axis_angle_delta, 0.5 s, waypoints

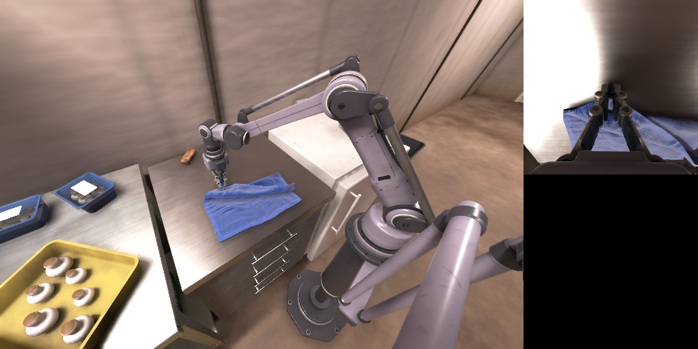R 517 199 19, 0 0 -100, -20 -98 0, 5. Camera 59 422 521, 52 -51 -69, -70 -72 0

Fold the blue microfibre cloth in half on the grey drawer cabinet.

position: -1.9 0.3 6.3; rotation: -0.21 -0.73 -0.65 9.9; gripper: 0.6
